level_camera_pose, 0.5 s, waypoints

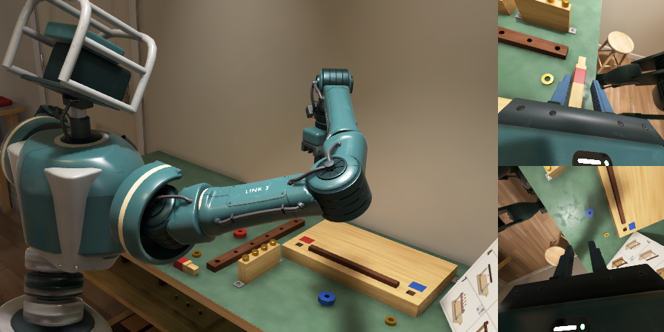R 171 432 1023, 0 100 -1, 83 1 55, 29. L -193 706 1227, 59 61 -53, -67 -1 -75, 39. Base. Camera 764, 1 36 93, 100 -2 0
R543608506500600499583501555029 L452676557559561447433499425039 B500500500

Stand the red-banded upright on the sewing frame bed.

L452687557559561447433500425039
